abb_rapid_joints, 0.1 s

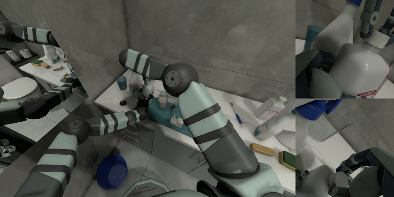R joints 118 -9 42 48 75 -18 5, 645 -124 178, -1 -1 -100, 72 -69 0, 23, tips 12 21 104, 20 55 105, 6 57 105, -9 36 47. L joints 76 3 72 75 -15 62 -8, 642 -124 93, 64 -72 -27, -75 -66 -2, 58, tips 15 -4 104, 18 -75 105, 3 -75 105, -10 -75 102. Torso joints 734. Base. Head -12 48. Camera 132 -16 606, 65 -14 -75, -21 -98 0
T_ROB_R: MoveAbsJ [117.7,-9.1,42.0,47.6,74.8,-17.9,4.9], vmax, fine, tool0;
T_ROB_R: g_MoveTo 22.7;
T_ROB_R: Set_thumb [12.2,20.9,104.2];
T_ROB_R: Set_index [20.0,55.3,105.2];
T_ROB_R: Set_middle [5.9,57.2,105.3];
T_ROB_R: Set_ring [-8.7,36.1,46.8];
T_ROB_L: MoveAbsJ [75.7,3.1,71.5,75.1,-14.5,62.3,-8.0], vmax, fine, tool0;
T_ROB_L: g_MoveTo 58.3;
T_ROB_L: Set_thumb [14.7,-4.4,104.3];
T_ROB_L: Set_index [17.7,-75.5,105.3];
T_ROB_L: Set_middle [3.5,-75.2,105.2];
T_ROB_L: Set_ring [-10.2,-74.7,102.2];
Set_torso [734.2];
Set_base [0.0,0.0,0.0];
Set_head [-11.9,48.1];

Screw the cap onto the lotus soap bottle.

T_ROB_R: MoveAbsJ [118.1,-8.2,42.5,49.1,73.7,-17.2,4.3], vmax, fine, tool0;
T_ROB_R: g_MoveTo 23.1;
T_ROB_R: Set_thumb [12.2,20.0,104.2];
T_ROB_R: Set_index [19.8,56.1,105.2];
T_ROB_R: Set_middle [6.0,58.0,105.3];
T_ROB_R: Set_ring [-8.6,35.6,46.9];
T_ROB_L: MoveAbsJ [75.4,3.1,71.7,74.6,-14.2,62.1,-8.0], vmax, fine, tool0;
T_ROB_L: g_MoveTo 43.8;
T_ROB_L: Set_thumb [13.2,-34.5,99.3];
T_ROB_L: Set_index [17.0,-60.0,105.1];
T_ROB_L: Set_middle [3.1,-65.6,104.2];
T_ROB_L: Set_ring [-10.2,-71.1,102.2];
Set_base [0.1,0.0,0.0];
